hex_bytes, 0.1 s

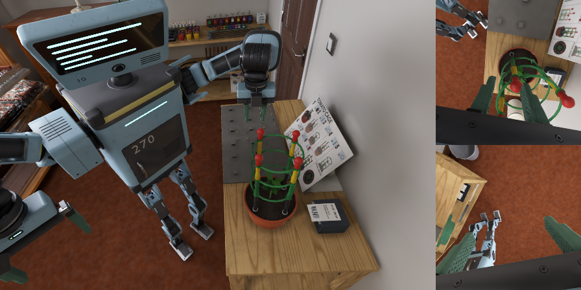R -346 418 151, 2 100 -2, -70 0 -72, 110. L 81 487 587, 0 100 0, 100 0 -7, 40. Base. Camera 973, -6 72 69, 100 9 0

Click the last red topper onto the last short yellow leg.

8008008008008008000008877687E27FE80D802460800800800
